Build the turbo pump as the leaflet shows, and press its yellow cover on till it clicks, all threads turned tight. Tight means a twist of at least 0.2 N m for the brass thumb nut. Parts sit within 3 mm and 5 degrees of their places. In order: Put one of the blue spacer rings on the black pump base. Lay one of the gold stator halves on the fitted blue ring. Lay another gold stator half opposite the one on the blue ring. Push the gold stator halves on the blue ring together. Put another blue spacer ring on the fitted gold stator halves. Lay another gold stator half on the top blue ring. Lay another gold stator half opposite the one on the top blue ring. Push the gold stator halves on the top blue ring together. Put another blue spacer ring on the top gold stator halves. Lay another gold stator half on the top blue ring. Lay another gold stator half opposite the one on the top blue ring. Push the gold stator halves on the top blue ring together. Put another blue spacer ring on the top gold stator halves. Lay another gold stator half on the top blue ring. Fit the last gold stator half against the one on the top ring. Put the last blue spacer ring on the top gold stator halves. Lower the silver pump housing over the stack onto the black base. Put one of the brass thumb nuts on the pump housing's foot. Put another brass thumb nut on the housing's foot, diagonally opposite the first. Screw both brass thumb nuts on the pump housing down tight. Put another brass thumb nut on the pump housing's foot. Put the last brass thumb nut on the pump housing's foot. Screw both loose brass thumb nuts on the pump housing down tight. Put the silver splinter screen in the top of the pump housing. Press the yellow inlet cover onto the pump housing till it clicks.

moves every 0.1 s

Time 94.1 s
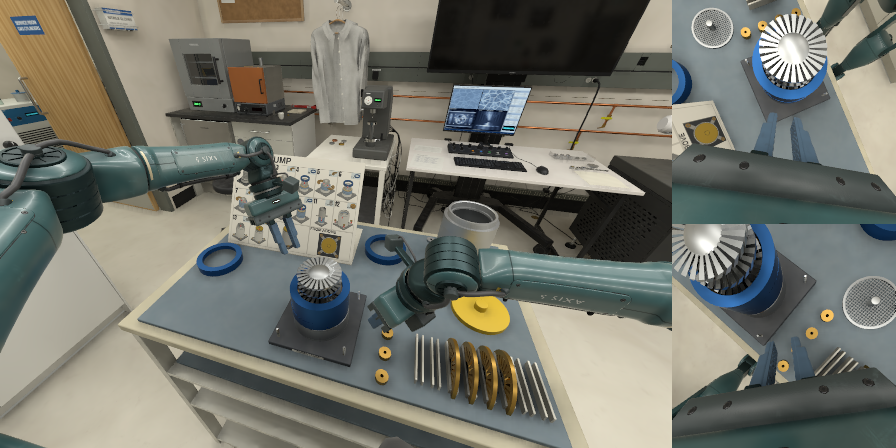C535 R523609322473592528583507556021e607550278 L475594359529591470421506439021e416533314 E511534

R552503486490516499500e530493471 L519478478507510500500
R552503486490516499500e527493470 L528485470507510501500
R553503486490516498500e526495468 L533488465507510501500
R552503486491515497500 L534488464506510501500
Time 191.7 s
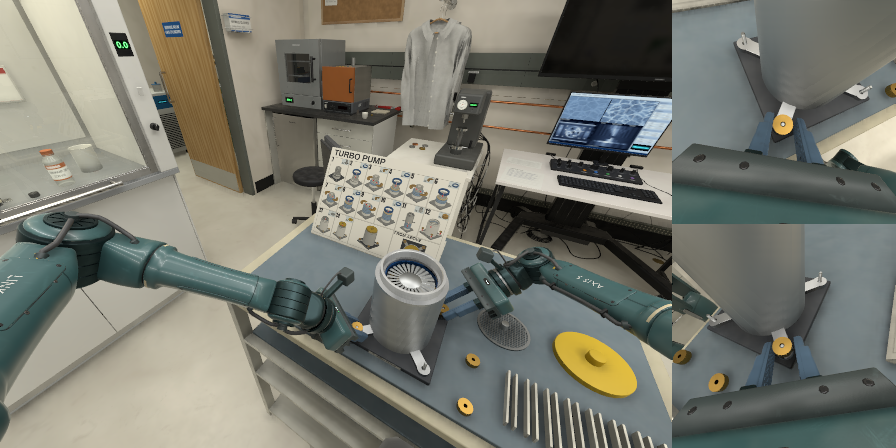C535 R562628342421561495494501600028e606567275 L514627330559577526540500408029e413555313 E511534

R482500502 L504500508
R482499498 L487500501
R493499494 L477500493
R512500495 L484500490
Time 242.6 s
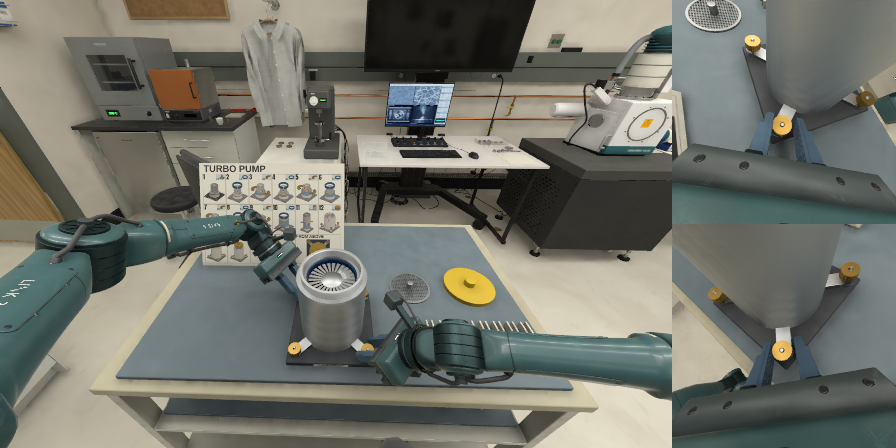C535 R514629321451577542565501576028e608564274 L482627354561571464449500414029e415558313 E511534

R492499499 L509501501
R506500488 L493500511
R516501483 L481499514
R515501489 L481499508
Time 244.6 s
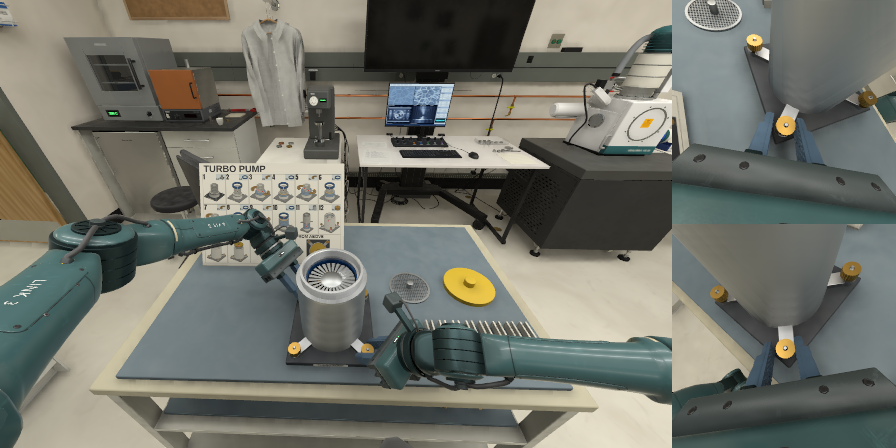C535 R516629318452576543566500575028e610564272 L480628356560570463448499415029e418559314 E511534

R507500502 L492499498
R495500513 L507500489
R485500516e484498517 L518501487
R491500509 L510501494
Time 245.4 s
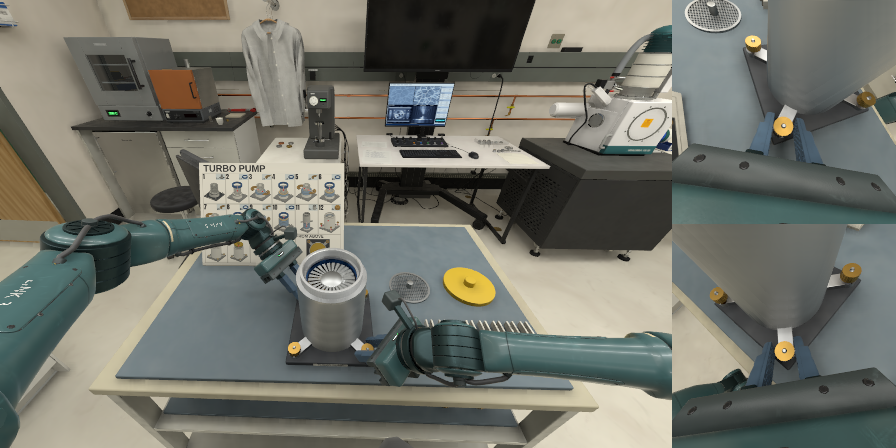C535 R514629319451577542566500575028e608563274 L482627355561571463448500414027e416559314 E511534

hold
R508500497 L492500502
R513500495 L487500503
R500500504 L500500496
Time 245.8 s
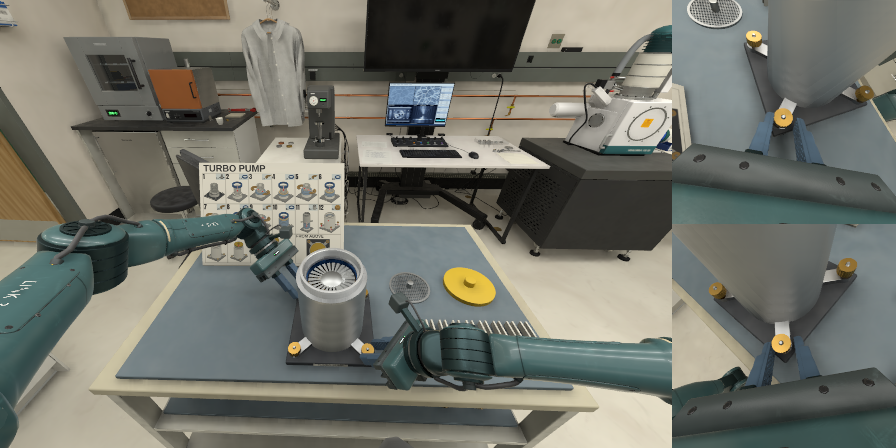C535 R517629318451576542566500576029e611563272 L479627356561571464449500414028e415559314 E511534

R487500514 L516501488e499495500
R485500510 L518501493
R492499499 L509501502
R505500487 L493500511
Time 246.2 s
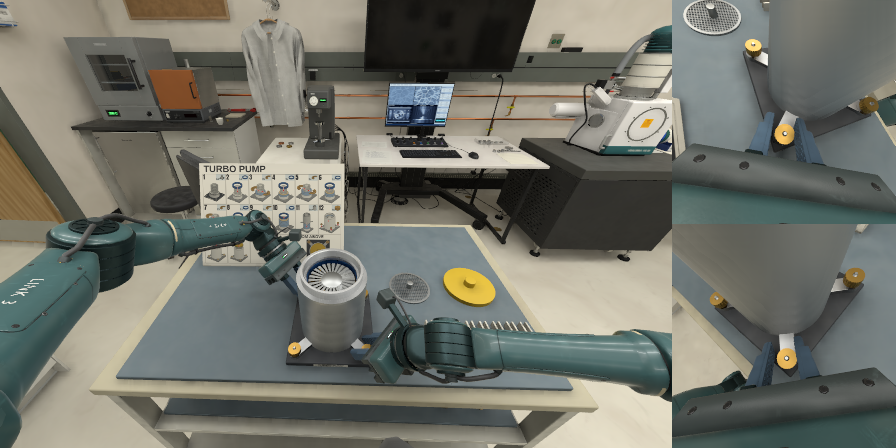C535 R512629320452577543566500575029e607565275 L484628354560570463448499415029e417558314 E511534

R515500483 L481499513
R514501489 L482499508
R508500501e505493498 L492499497
R495500512e493494510 L508500488
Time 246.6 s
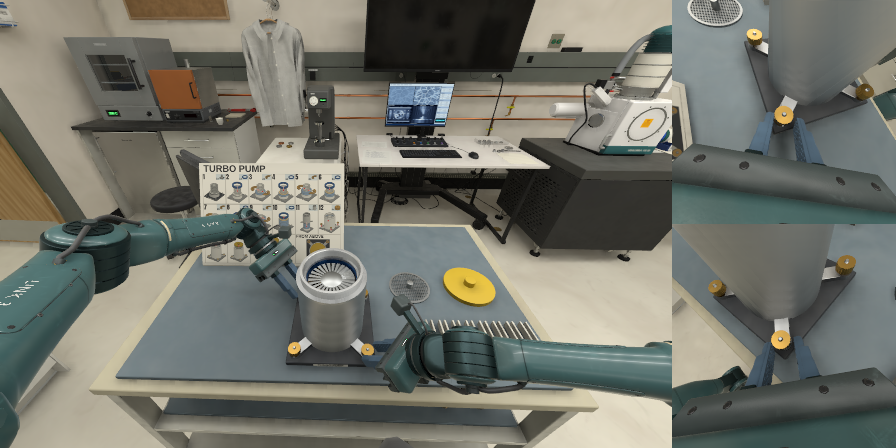C535 R517629318451577542566500575029e611563271 L478627356561571464449500414029e416559314 E511534

R483500517 L519500486
R485499511 L518501492
R493499498 L508501502
R505500487 L493500511
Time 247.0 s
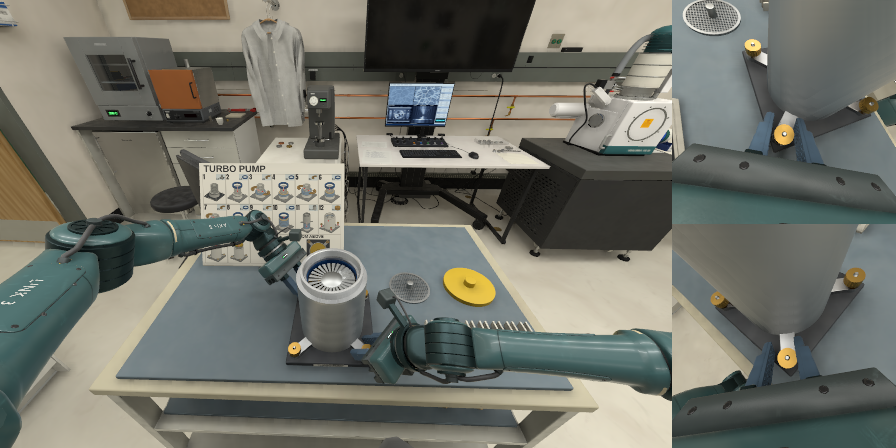C535 R512629320452577543566500575029e607564275 L484628354560571463448499415029e417559314 E511534

R516500484 L481499514
R514500489 L482499508
R507501501 L492499498
R494500513e492496510 L507500489
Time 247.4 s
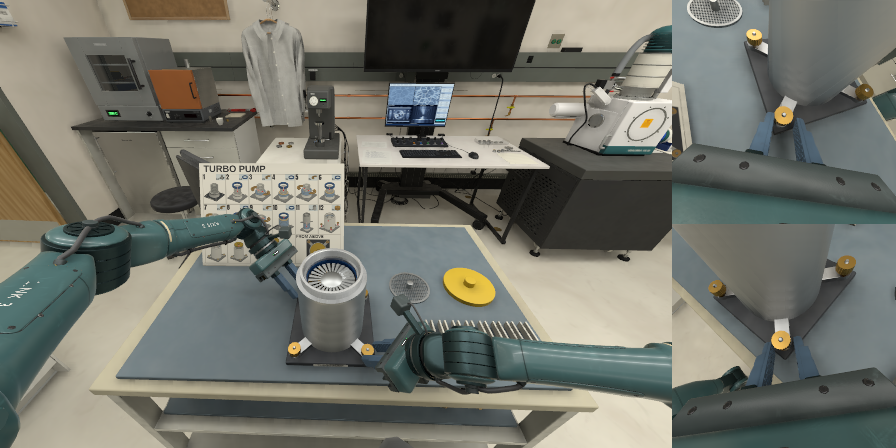C535 R517629318451577542566500575028e611564271 L479628356561571464449500414028e416559314 E511534

R484500517e483497518 L518500487
R484499510 L512501493
R491500499 L499501503499499500500
R505501487 L495500506500491500500
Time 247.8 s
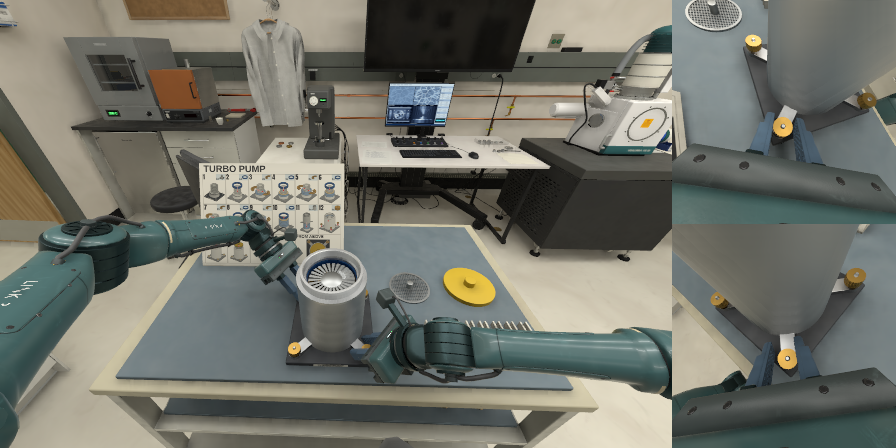C535 R512629320452577542566500575029e606564275 L482628355562571465451500413027e415559313 E511534

R515500483 L498500504500482500500
R508500492 L500499502500472500500e466490484
R497500505 L500500502500467500500
R494500507 L499500502500470499500
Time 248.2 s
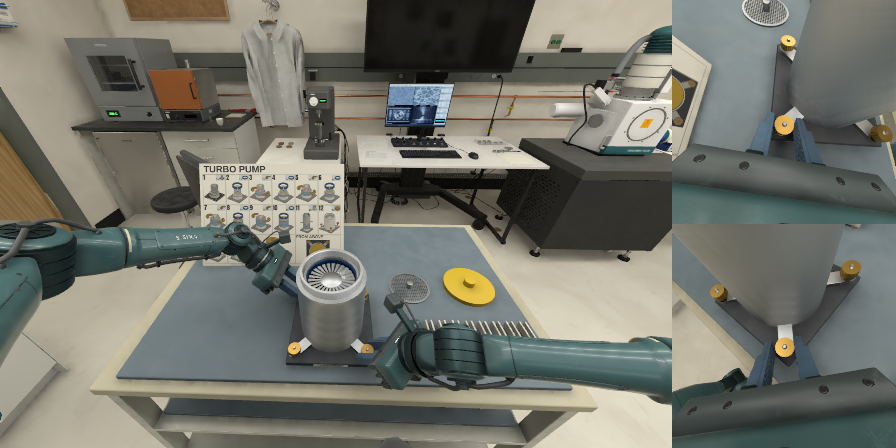C535 R514629319452577542566500575028e609564273 L481628356570571493491499400027e403556308 E511534

R498500503500500500473 L500500502501477499473
L501500501501488500500
L501500502500496500500
R500500501
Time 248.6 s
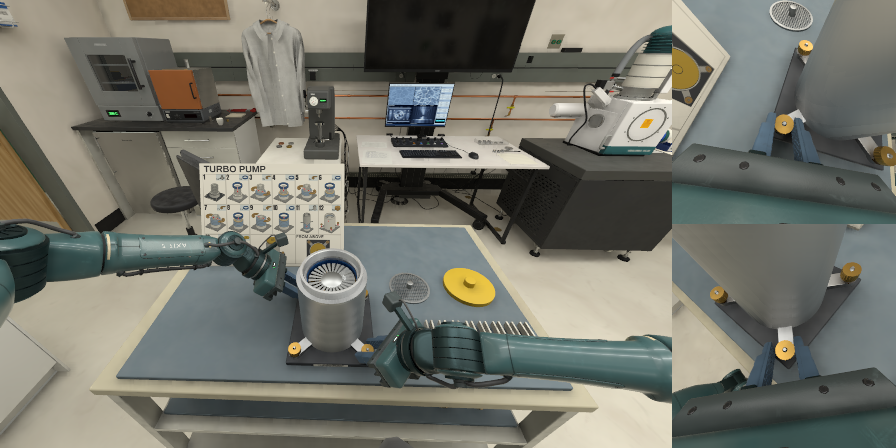C535 R514629319452576542566500575027e609564273 L481628356571570505507499400023e398553305 E511534

hold
hold
L500500501500501500500
R500500500500506500500 L501500501500507500500
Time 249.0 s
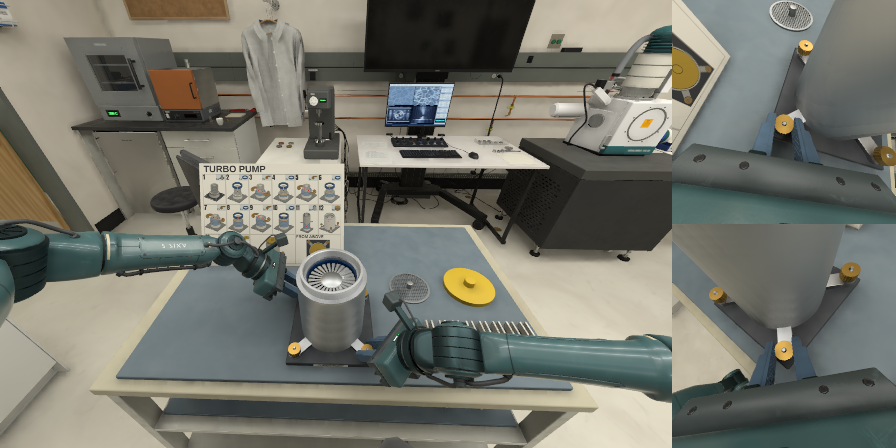C535 R514629319452577543567500574023e609564273 L481628356571570504506499400023e397553304 E511534

R500501500500513500500 L501500501500514500500
R500501501500519500500e492520499 L501500500500519500500
R501501501499523500500 L501499500501523500500e522505514
R501501501499526501500 L500499499501526500500
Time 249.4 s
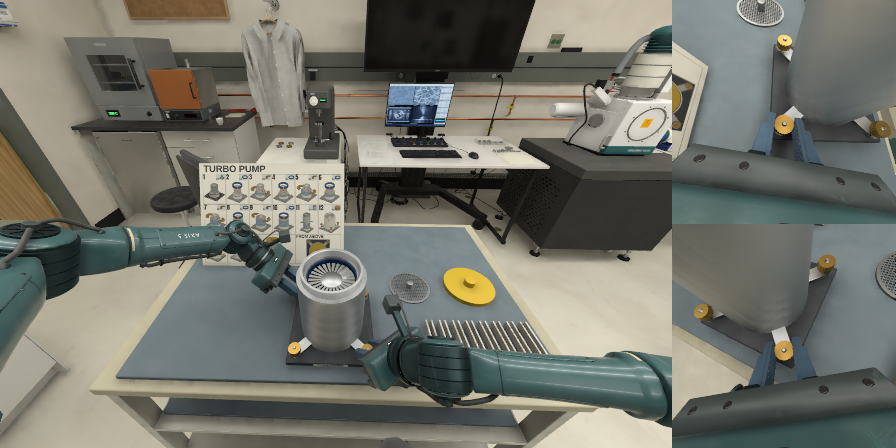C535 R515629320467577555585500552024e606571273 L481628355569571483477499403024e404556308 E511534

R501501501500526501500 L500499499501526500500
R501501500500522501500 L500499499500522500500
R501501500499517501500e485511505 L500499499500517500500
R501501499499510500500 L501499499500509500500
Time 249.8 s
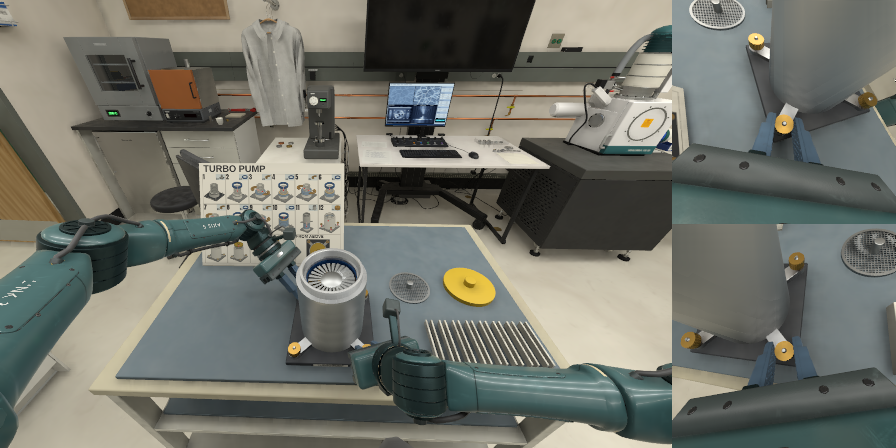C535 R515629320483576562597500526024e599579274 L481628355561571464449499414023e415558313 E511534

hold
hold
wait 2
R500501499500500500510 L501499500500500499510
R500501499500500500506 L501499500500500499507
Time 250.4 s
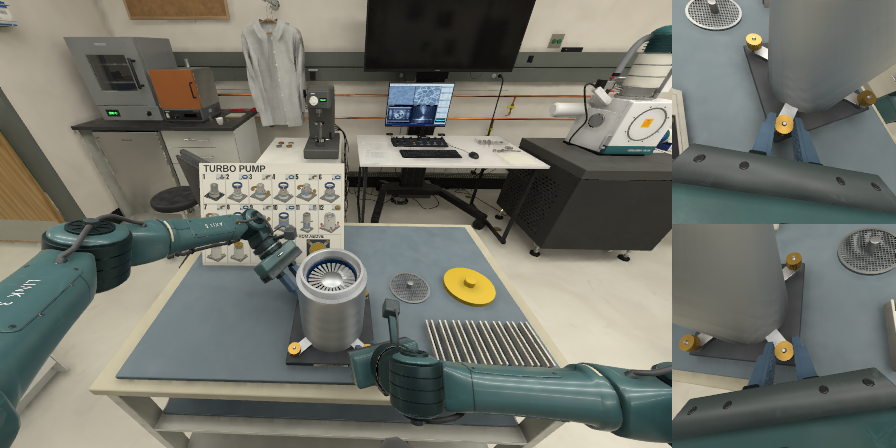C535 R515629320484577562597500525027e598580275 L481627355561570463449500414025e416559314 E511534

R500500500 L500500500500500500500
hold
R500499501500495500500 L499501500500494500500
R499499500500484500500 L500501500500483500500
